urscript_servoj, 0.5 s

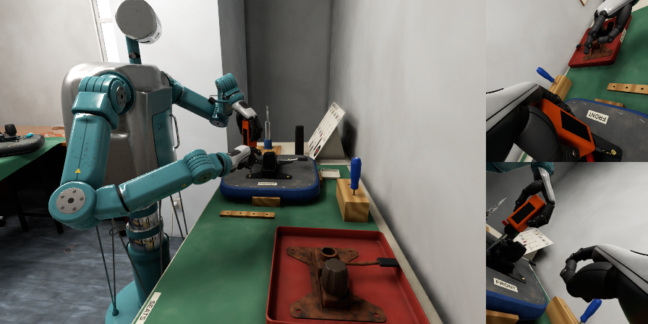R joints 2 44 -7 123 84 -32 -40, 457 -174 187, 45 49 -74, 50 55 67, 0, tips 33 78 94, 29 110 121, 5 40 64. L joints 59 26 -49 126 45 -97 33, 438 55 238, 3 2 -100, -79 62 -1, 35, tips 5 -23 123, 23 -71 126, 5 -75 125. Torso joints 300. Base. Camera 478 -994 492, -6 95 -32, 100 5 -5
servoj([0.0326, 0.7596, -0.1179, 2.1403, 1.4593, -0.5578, -0.6924]) # right
rq_move(255) # right
set_thumb([0.033, 0.078, 0.094]) # right
set_index([0.029, 0.110, 0.121]) # right
set_middle([0.005, 0.040, 0.064]) # right
servoj([1.0241, 0.4488, -0.8469, 2.2032, 0.7769, -1.6878, 0.5686]) # left
rq_move(161) # left
set_thumb([0.005, -0.023, 0.123]) # left
set_index([0.023, -0.071, 0.126]) # left
set_middle([0.005, -0.075, 0.125]) # left
set_torso([0.300])
set_base([0.000, 0.000, 0.0000])

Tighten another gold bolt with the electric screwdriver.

servoj([1.0290, 0.4363, -0.8586, 2.2060, 0.7505, -1.7166, 0.6084]) # left
rq_move(200) # left
set_thumb([0.017, -0.052, 0.115]) # left
set_index([0.021, -0.050, 0.120]) # left
set_middle([0.004, -0.065, 0.123]) # left
